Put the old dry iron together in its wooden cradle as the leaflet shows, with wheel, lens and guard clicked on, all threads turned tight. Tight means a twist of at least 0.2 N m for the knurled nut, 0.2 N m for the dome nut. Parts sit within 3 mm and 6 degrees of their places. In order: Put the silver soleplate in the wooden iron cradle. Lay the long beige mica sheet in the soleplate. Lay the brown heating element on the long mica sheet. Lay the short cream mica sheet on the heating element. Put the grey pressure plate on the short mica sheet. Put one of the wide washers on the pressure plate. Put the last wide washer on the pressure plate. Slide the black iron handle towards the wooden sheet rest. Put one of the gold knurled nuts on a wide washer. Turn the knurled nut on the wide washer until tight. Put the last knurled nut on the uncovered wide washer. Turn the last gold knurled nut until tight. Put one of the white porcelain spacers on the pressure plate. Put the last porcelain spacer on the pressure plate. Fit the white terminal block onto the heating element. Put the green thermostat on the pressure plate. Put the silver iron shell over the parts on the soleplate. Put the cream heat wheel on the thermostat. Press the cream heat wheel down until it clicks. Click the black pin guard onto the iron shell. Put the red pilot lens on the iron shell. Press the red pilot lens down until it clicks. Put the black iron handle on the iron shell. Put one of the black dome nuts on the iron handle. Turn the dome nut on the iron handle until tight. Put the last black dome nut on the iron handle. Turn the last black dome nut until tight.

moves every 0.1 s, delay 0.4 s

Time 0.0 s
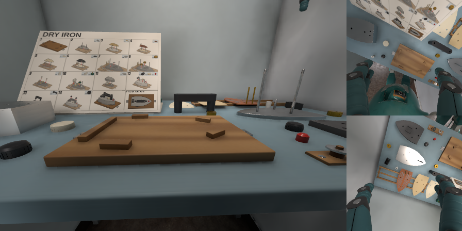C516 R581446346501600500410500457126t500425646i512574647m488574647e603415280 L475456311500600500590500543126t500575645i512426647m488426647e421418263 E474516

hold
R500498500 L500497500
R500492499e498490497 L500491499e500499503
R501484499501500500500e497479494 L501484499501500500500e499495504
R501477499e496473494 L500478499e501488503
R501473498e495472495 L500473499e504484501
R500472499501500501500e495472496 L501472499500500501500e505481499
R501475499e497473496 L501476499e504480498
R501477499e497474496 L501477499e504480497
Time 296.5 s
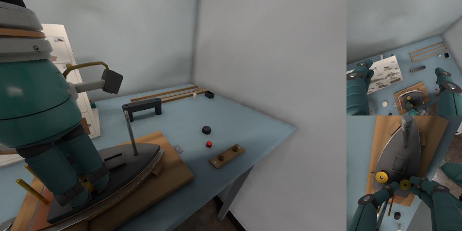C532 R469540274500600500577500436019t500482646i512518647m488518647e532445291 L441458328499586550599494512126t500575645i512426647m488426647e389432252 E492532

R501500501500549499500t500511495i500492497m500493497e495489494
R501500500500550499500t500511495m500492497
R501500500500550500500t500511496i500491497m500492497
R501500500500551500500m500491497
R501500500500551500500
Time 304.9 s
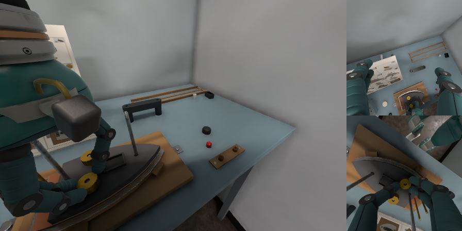C532 R470541274500600500476500403020t500481645i512519647m488518646e529440289 L441458328499586550599494512126t500575645i512426647m488426647e389433252 E492532

R500500499500453500500
R499500499500470500500
hold
hold
hold
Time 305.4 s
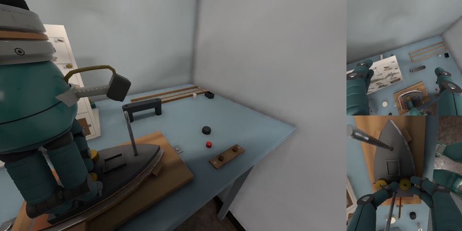C532 R470540274500600500565500424024t500479645i512521647m488520646e532445291 L441458328499586550599494512126t500575645i512426647m488426647e389433252 E492532

Rt500504501i500495500m500496501
hold
Rt500504500i500495500m500495500
Rt500506500i500499500m500494500
Rt500501499m500494499
Rt500505498i500496498m500497498
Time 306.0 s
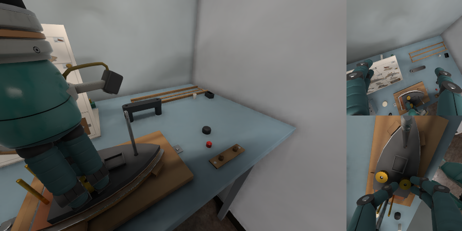C532 R469540274500600500577500436021t500480646i512519647m488519647e532445291 L441458328499586550599494512126t500575645i512426647m488426647e389433252 E492532

Rt500508496i500492497m500495497
Rt500509497m500494498
R500500501500502500500m500494498
R500500501500505500500
R500500500500518500500
R501500501500535500500
R501500501500546500500
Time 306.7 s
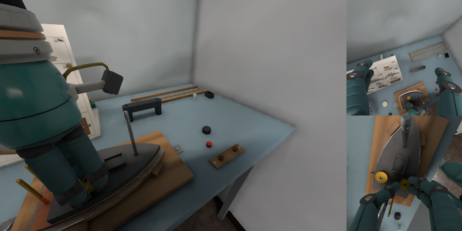C532 R469540274500600500576500435015t500484645i512517646m488516647e532445291 L441458328499586550599494512126t500575645i512426647m488426647e389433252 E492532

R501500501500550499500
R501500500500551499500
R501500500500551500500e494487493
R501500500500550500500
R501500500500551500500
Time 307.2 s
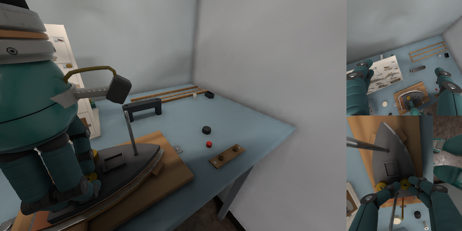C532 R470540274500600500522500402015t500484645i512517646m488516647e531443290 L441458328499586550599494512126t500575645i512426647m488426647e389433252 E492532

R500500500500540500500
R500500500500519500500
hold
hold
R500500501500496500500t500505498i500495499m500495499
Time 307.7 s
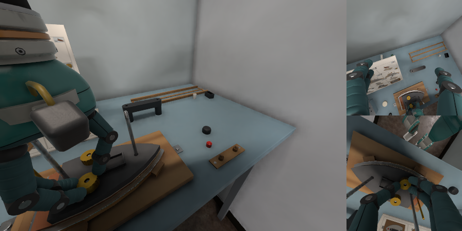C532 R470541274500600500437500422015t500484645i512517646m488516647e527436286 L441458328499586550599494512126t500575645i512426647m488426647e389433252 E492532

R500500501500489500500t500502499i500498499m500498499
R499500501500473500500t500499500i500501500m500501500
R499500500500458500500t500498500i500502500m500503500
R500500500500451500500t500496500i500503500m500504500
R500500500500450500500t500496500i500503500m500504500
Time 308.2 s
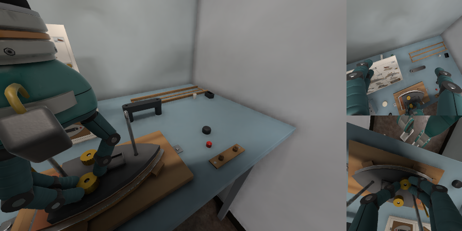C532 R470540274500600500440500420016t500484645i512517647m488516647e528437287 L441458328499586550599494512126t500575645i512426647m488426647e389433252 E492532

R499500499500450500500i500501500m500503500
R499500499500450500500
R499500500500450500500t500499500
R500501500500453500500e502506502
R500500499500470501500
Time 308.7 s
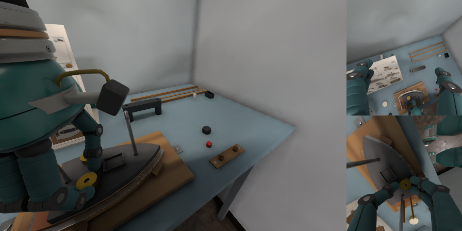C532 R470540274500600500524500403024t500479645i512521647m488520647e531443290 L441458328499586550599494512126t500575645i512426647m488426647e389433252 E492532

R500500499
hold
Ri500501500
Rt500504500i500495500m500495500
Rt500505500
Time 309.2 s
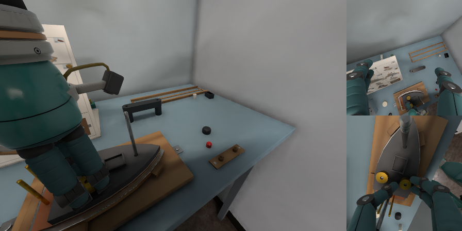C532 R469541274500600500577500437025t500478645i512520647m488521647e532446291 L441458328499586550599494512126t500575645i512426647m488426647e389433252 E492532

Rt500505500i500494500m500495500
R500500500500504500500t500505500i500499500m500494500
R500500501500510500500t500500499m500497500
R500500501500526499500t500504498i500495498m500496498
R500500501500542499500t500508497i500492497m500494497
R500500501500549500500
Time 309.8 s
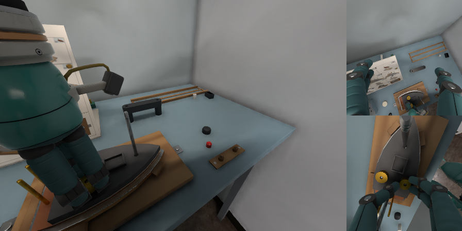C532 R469541274500600500577500436018t500482646i512517647m488517647e532446291 L441458328499586550599494512126t500575645i512426647m488426647e389433252 E492532

R500500501501551500500
R500500500500551500500t500507497i500492497m500492497
R500500500500551500500t500508497i500491497m500491497e494488494
R500500500500551500500t500510497m500491497
R500500500500547500500i500491497
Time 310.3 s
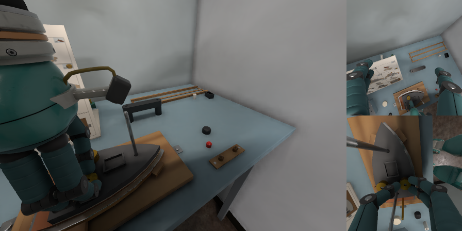C532 R470541274500600500522500402015t500484645i512516647m488516647e530442290 L441458328499586550599494512126t500575645i512426647m488426647e389433252 E492532

R500500501500529500500t500510496
hold
hold
R500500501500500500500
hold
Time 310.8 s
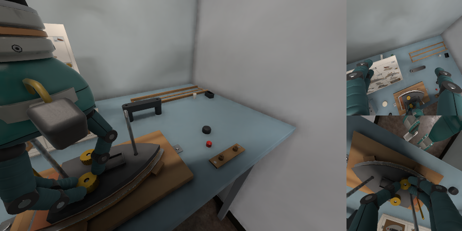C532 R470540274500600500437500422014t500484645i512516647m488515646e528436287 L441458328499586550599494512126t500575645i512426647m488426647e389432252 E492532

Rt500507498i500493498m500494498
R500500501500496500500t500502499i500498499m500498499
R499500501500489500500t500499500i500501500m500501500
R499500501500474500500t500498500i500502500m500502500
R500501500500458500500t500496500i500503500m500504500
R500501500500451500500
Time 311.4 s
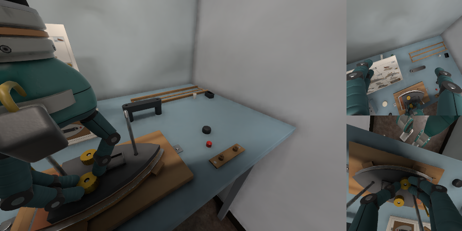C532 R470540274500600500436500423015t500484645i512517647m488515647e528437287 L441458328499586550599494512126t500575645i512426647m488426647e389432252 E492532

R499500500500449500500m500503500
R499500499500449500500m500502500
R499500499500449500500t500499500e503507503
R499500499500450500500t500499500
R500500499500453500500
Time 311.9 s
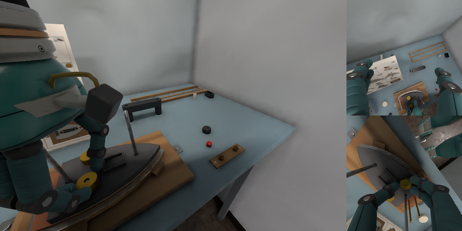C532 R470540274500600500504500400023t500480645i512520647m488519647e530442290 L441458328499586550599494512126t500575645i512426647m488426647e389432252 E492532

R500501499500471500500t500499500
R500500500500490500500
hold
hold
Rt500503500i500495499m500496500
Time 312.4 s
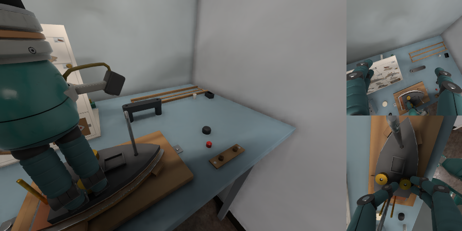C532 R469540274500600500576500435024t500479645i512521647m488521647e532446291 L441458328499586550599494512126t500575645i512426647m488426647e389433252 E492532

Rt500504500i500494499m500495500
R500500500500504501500t500504500i500494500m500495500
R500500500500510501500t500504500i500499500m500495500
R500500501500526500500t500502500i500501500m500498500
R500501501500542500500t500503499i500497499m500497499
R500501501500550500500t500506498i500493498m500494498e495490495
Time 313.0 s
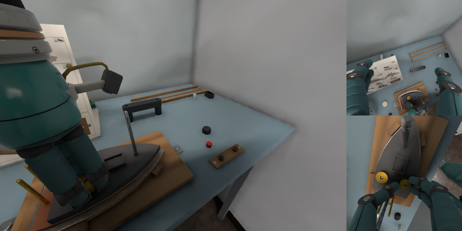C532 R470540274500600500576500435018t500482645i512517647m488517647e532446292 L441458328499586550599494512126t500575645i512426647m488426647e389433252 E492532

R501500500500551499500t500507497i500492497m500493497
R500500500500550499500t500507497i500492497m500492497
R500500501500550500500i500494498m500493498
R500500501500551500500t500505498m500495498
R500500501500548500500t500506498i500494498m500494498
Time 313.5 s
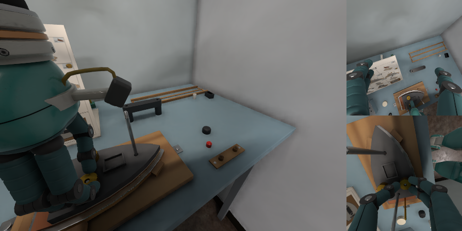C532 R470540274500600500512500401016t500483645i512516647m488516647e530442290 L441458328499586550599494512126t500575645i512426647m488426647e389433252 E492532

R500500501500529500500t500507497i500493497m500493497
R500500501500510500500t500509497i500492497m500492497
hold
Rt500506498i500494498m500495498
Rt500502499i500497499m500497499
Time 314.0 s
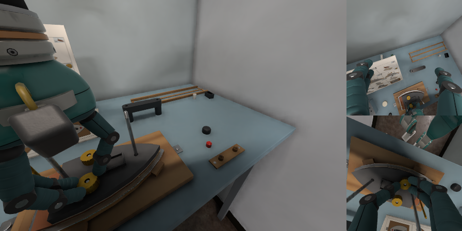C532 R470541274501600500435501424015t500484645i512516646m488516646e528438287 L441458328499586550599494512126t500575645i512426647m488426647e389433252 E492532

R500500501500496500500t500501500i500499500m500499500
R500500501500489500500t500499500i500501500m500501500
R499500501500471501500t500498500i500502500m500502500
R499500500500454501500t500497500i500502500m500503500
R500500500500447500500e504509505
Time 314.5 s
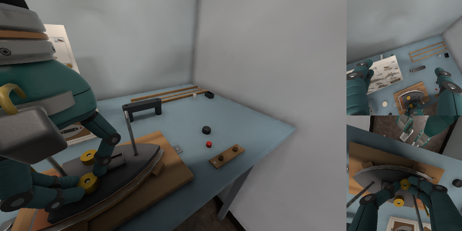C532 R470540274501600500436500423016t500483645i512517646m488516646e528438287 L441458328499586550599494512126t500575645i512426647m488426647e389433252 E492532

R500501500500446500500
R499500500500446500500
R499500499500449500500
R499500499500468500500i500501500m500501500
R500500500500489500500t500499500
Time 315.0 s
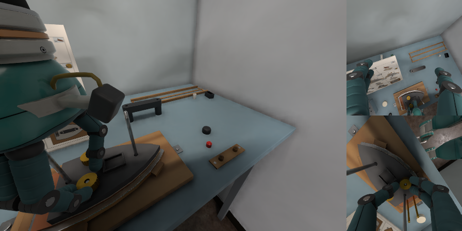C532 R470540274500600500510500400021t500480645i512519647m488519647e530442290 L441458328499586550599494512126t500575645i512426647m488426647e389433252 E492532

R500500500m500501500
Rm500501500
Rt500503501i500495500m500496500
Rm500495500
R500500499t500504500i500495500m500495500
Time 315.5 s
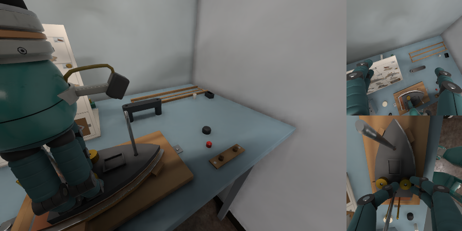C532 R470540274500600500555500417023t500480645i512520647m488520647e532445291 L441458328499586550599494512126t500575645i512426647m488426647e389433252 E492532

R500500500500504500500t500506500i500494500m500500499
R500500500500510500500t500503499i500498499m500498499
R500500500500525500500t500506497i500496498m500495498
R500500500500540500500t500508496i500494497m500492498
R500500500500547500500t500506497i500495498m500494498e495489494
R500500500500549500500t500506498i500495498
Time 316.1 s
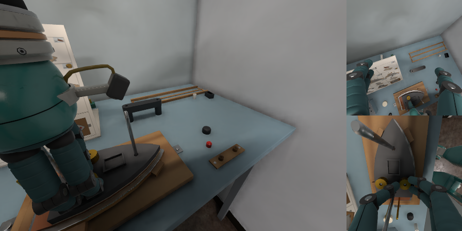C532 R470541274500600500552500414016t500483646i512516647m488518647e531445291 L441458328499586550599494512126t500575645i512426647m488426647e389433252 E492532

R500500500500549500500
R500501500500545500500t500503499i500497499m500498500
R500501500500528500500
hold
hold
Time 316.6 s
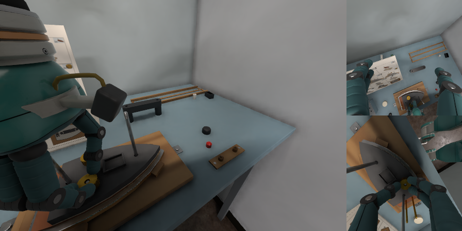C532 R470541274500600500477500403012t500485644i512514646m488515646e529440288 L441458328499586550599494512126t500575645i512426647m488426647e389433252 E492532

R499501501500500500500
R500500500
hold
hold
hold
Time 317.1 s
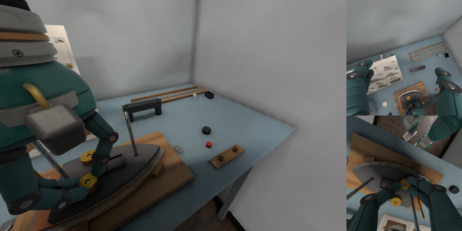C532 R470541274500600500445500416012t500485645i512514646m488515646e528438287 L441458328499586550599494512126t500575645i512426647m488426647e389433252 E492532

R500500500
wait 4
R500501500500496500500t500502500i500499500m500499500
R499501501500490500500t500499500i500501500m500501500
R499501501500476500500t500498500i500502500m500502500
R499501501500462500500t500497500i500503500m500504500
R499501500500456500500t500496500i500503500m500504500
R500501500500456500500
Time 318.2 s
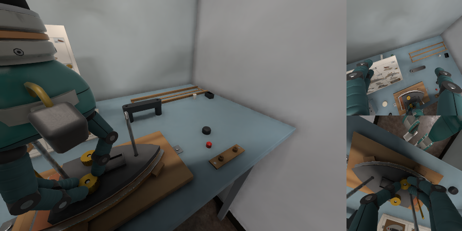C532 R470541274500600500452500413013t500484645i512515646m488515646e529439288 L441458328499586550599494512126t500575645i512426647m488426647e389433251 E492532

R500501500500455500500t500499500i500501500m500502500
R499500500500455500500
R499500499500455501500t500499500i500501500m500501500
R499500499500458501500i500502500
R500503500500474500500m500501500
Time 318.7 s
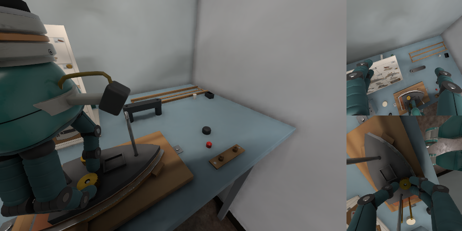C532 R470541274500600500528500404021t500480645i512519646m488519646e531444290 L441458328499586550599494512126t500575645i512426647m488426647e389433251 E492532

R500504500t500499500
R500503499500499500500
hold
hold
hold
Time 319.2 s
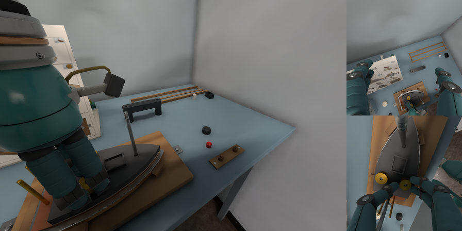C532 R469542274500600500575500434024t500479645i512520646m488520646e532448292 L441458328499586550599494512126t500575645i512426647m488426647e389433251 E492532

Rt500504500i500495500m500496500
hold
Rm500496500
Rt500504500i500501500m500496500
R500500501t500499501i500501500m500496501
Rt500499500m500496500
R501501500500504500500t500506498i500493498m500495498e498496498
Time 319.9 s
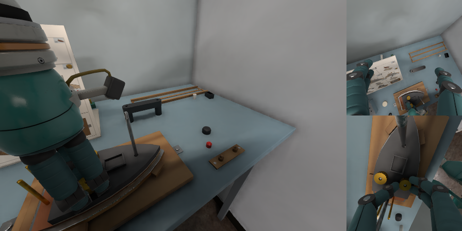C532 R469542273500600500575500434018t500482645i512518647m488517646e532448292 L441458328499586550599494512126t500575645i512426647m488426647e389433251 E492532

R500501500500508500500t500520491i500483494m500486493e497495498
R500500501500515500500t500528486i500478491m500480490
R500500501500520500500t500524488i500481493m500482492
R500500501501523500500t500524488i500481492m500482492
R501499500500523500500
R501499500500523500500
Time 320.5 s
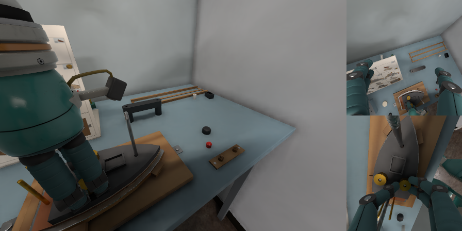C532 R469542274500600500569500428014t500484645i512516646m488514646e532446291 L441458328499586550599494512126t500575645i512426647m488426647e389433252 E492532

R500500500500523499500
R500500500500523499500
R501499500500523500500t500525487i500480491m500480491
R501499500500523500500t500528485i500477490m500478490
R501500500500521500500t500531482i500475488m500475488
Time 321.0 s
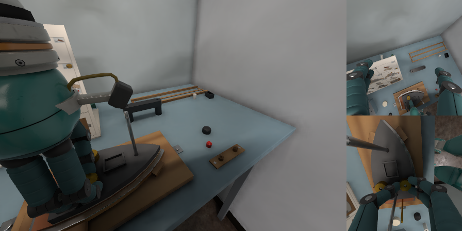C532 R470542274500600500533500406013t500484645i512515646m488514646e530444290 L441458328499586550599494512126t500575645i512426647m488426647e389433252 E492532

R500499500500513500500t500532480i500474487m500474487
R500499500
hold
hold
hold
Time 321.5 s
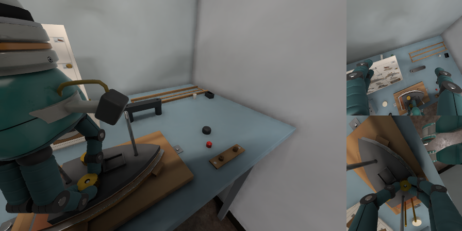C532 R470542274500600500493500400013t500485645i512515646m488514646e530443290 L441458328499586550599494512126t500575645i512426647m488426647e389433252 E492532

hold
hold
R500498499
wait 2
Rt500517492i500486495m500486495
Rt500499500i500499500m500499500
Rt500499500i500501500m500501500
Rt500498500i500503500m500503500
Rt500499499m500503499
hold
Ri500501500
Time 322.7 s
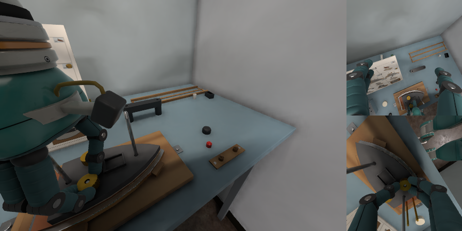C532 R470542273500600500492500400017t500482645i512516647m488515646e530442290 L441458328499586550599494512126t500575645i512426647m488426647e389433252 E492532

hold
R500500501500498500500
R500500500500495500500
R500500500500485500500i500501500m500501501
R500500500500472500500t500500501m500502501
R500500500500465500500t500499501i500501500
R499500500500463501500t500498501i500501500
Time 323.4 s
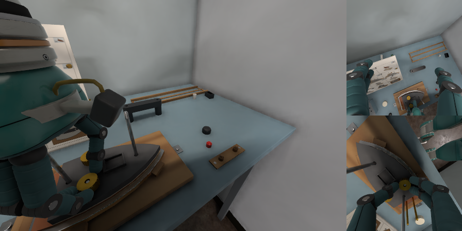C532 R470542274500600500494500400020t500481644i512519647m488518645e530443290 L441458328499586550599494512126t500575645i512426647m488426647e389433252 E492532

R499500500500462501500m500501500
R500500499500461500500m500501500
R500500499500470500500t500499500
R500500500500486500500
hold
